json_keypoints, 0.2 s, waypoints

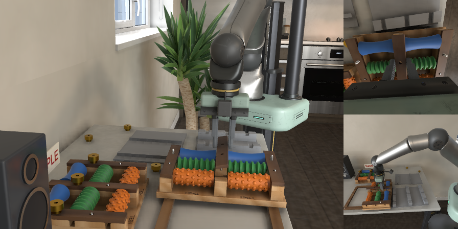R 628 242 105, -1 0 -100, -49 87 1, 26. Base. Camera 1411 676 409, -77 -58 -26, -61 80 2
{"arm": {"points": [629.1, 241.9, 225.3, 639.6, 222.6, 105.2, 617.0, 262.3, 105.5]}, "base": [0.0, 0.0, 0.000]}

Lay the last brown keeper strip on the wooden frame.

{"arm": {"points": [629.2, 241.7, 224.3, 637.3, 226.7, 104.2, 619.5, 257.9, 104.4]}, "base": [0.0, 0.1, 0.000]}
